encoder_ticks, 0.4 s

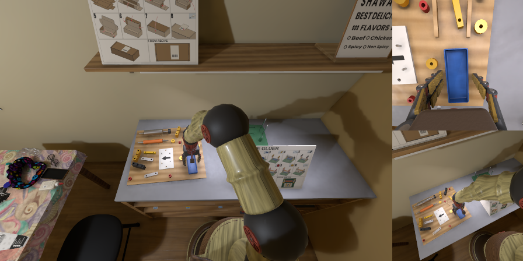R joints -37 26 32 94 0 28 16, 468 336 40, 0 0 -100, 36 -93 0, 78. Torso joints 268. Base. Camera 51 214 932, 60 13 -79, 22 -98 0
1622,2347,2407,3113,2048,2366,2234,78,268,0,0,2048

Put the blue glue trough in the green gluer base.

1621,2350,2408,3111,2048,2365,2235,56,268,0,0,2048
